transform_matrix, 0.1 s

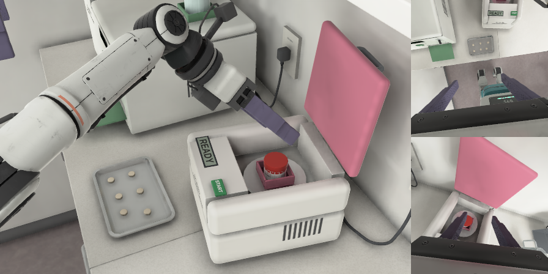R 729 -78 243, 65 -19 -74, 2 -96 26, 74. L 348 132 408, 0 0 -100, 0 -100 0, 128. Camera 416 -592 720, 26 72 -64, 93 -37 -4
right matrix: 0.760 0.018 0.650 0.729 0.184 -0.965 -0.188 -0.078 0.624 0.263 -0.736 0.243; gripper: 0.074
left matrix: 1.000 0.001 0.001 0.348 0.001 -1.000 0.000 0.132 0.001 0.000 -1.000 0.408; gripper: 0.128

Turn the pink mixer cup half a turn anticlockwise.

right matrix: 0.686 -0.192 0.702 0.756 -0.064 -0.977 -0.205 -0.062 0.725 0.095 -0.682 0.224
left matrix: 1.000 0.000 0.000 0.349 0.000 -1.000 -0.001 0.132 0.000 0.001 -1.000 0.408
